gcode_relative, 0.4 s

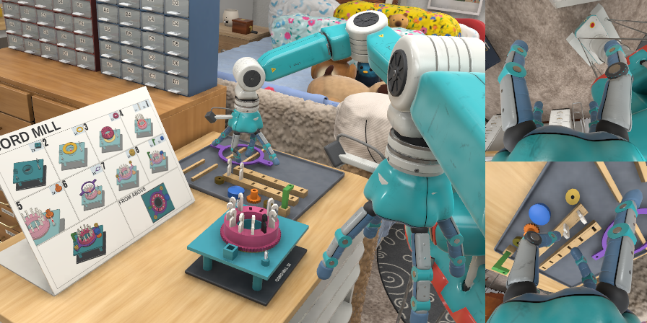R 384 -582 820, 1 -1 -100, -63 -78 0, 26, tips 0 -20 123, 90 0 114, 0 20 123, -96 0 108. L 304 160 1045, 0 0 -100, 0 -100 0, 126, tips 0 73 123, 73 0 123, 0 -73 123, -73 0 123. Base. Camera 520 581 1380, -10 -89 -44, -99 9 5

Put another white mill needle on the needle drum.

T1 G91 G1 X1.1 Y-0.6 Z-9.1 A0.0 B0.0 C0.0 S17.3
T1 M100 (thumb) 0.0 5.1 0.0
T1 M100 (index) 2.2 0.0 -2.5
T1 M100 (middle) 0.0 -5.6 -0.1
